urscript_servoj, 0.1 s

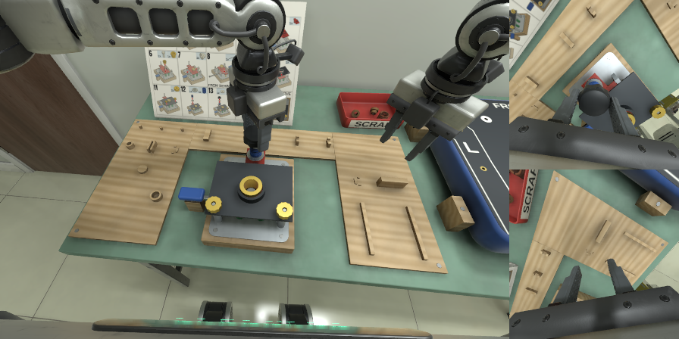R joints 90 62 -91 113 -91 89 103, 403 -266 144, 0 0 -100, -79 -61 0, 45. L joints 94 16 -97 94 -86 84 -163, 423 9 142, 0 0 -100, -87 -49 0, 51. Torso joints 413. Base. Head 2 55. Camera 112 2 467, 57 2 -82, 3 -100 0
servoj([1.5679, 1.0903, -1.5869, 1.9756, -1.5803, 1.5522, 1.7941]) # right
rq_move(150) # right
servoj([1.6455, 0.2775, -1.6853, 1.6385, -1.5063, 1.4709, -2.8477]) # left
rq_move(138) # left
set_torso([0.413])
set_base([0.000, 0.000, 0.0000])
set_head([0.0281, 0.9600])

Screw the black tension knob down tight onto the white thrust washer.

servoj([1.6466, 0.2773, -1.6865, 1.6386, -1.5054, 1.4700, -2.7460]) # left
rq_move(161) # left
set_head([0.0302, 0.9584])
